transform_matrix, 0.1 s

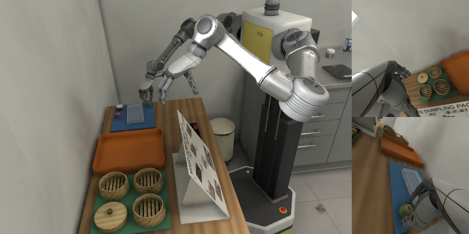R 545 -509 893, 1 1 -100, 83 56 2, 28, tips 14 20 134, 17 82 136, 7 47 80, -11 44 71. L 625 255 1330, 0 0 -100, -100 0 0, 104, tips 9 10 133, 25 -112 135, 7 -113 135, -11 -113 131. Base. Camera 921 1012 1769, -29 -79 -55, -92 38 -6
right matrix: -0.564 0.826 0.010 0.545 0.826 0.564 0.015 -0.509 0.006 0.017 -1.000 0.893; gripper: 0.028; thumb: 0.014 0.020 0.134; index: 0.017 0.082 0.136; middle: 0.007 0.047 0.080; ring: -0.011 0.044 0.071
left matrix: 0.000 -1.000 -0.002 0.625 -1.000 0.000 0.001 0.255 -0.001 0.002 -1.000 1.330; gripper: 0.104; thumb: 0.009 0.010 0.133; index: 0.025 -0.112 0.135; middle: 0.007 -0.113 0.135; ring: -0.011 -0.113 0.131
base: 0.000 0.000 0.000

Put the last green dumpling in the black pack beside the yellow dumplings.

right matrix: -0.564 0.825 0.011 0.544 0.826 0.564 0.014 -0.508 0.005 0.017 -1.000 0.889; middle: 0.007 0.047 0.079; ring: -0.011 0.043 0.071
left matrix: 0.000 -1.000 -0.002 0.624 -1.000 0.000 -0.001 0.255 0.001 0.002 -1.000 1.330
base: 0.000 0.000 0.001
